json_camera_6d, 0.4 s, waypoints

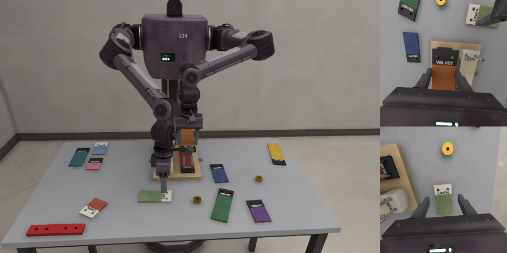R -93 204 979, -2 89 46, 2 46 -89, 70. L -9 63 1105, -3 88 47, -100 1 -7, 57. Base. Camera 1553, 3 -88 -47
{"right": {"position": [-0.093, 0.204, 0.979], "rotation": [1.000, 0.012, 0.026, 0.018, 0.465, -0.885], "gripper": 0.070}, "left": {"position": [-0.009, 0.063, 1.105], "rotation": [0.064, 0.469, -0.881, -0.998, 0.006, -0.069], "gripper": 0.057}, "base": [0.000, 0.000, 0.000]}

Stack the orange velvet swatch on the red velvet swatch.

{"right": {"position": [-0.092, 0.204, 0.979], "rotation": [1.000, 0.014, 0.027, 0.017, 0.464, -0.885], "gripper": 0.070}, "left": {"position": [-0.011, 0.074, 1.107], "rotation": [0.082, 0.470, -0.879, -0.996, 0.015, -0.085], "gripper": 0.047}, "base": [0.001, 0.000, 0.000]}
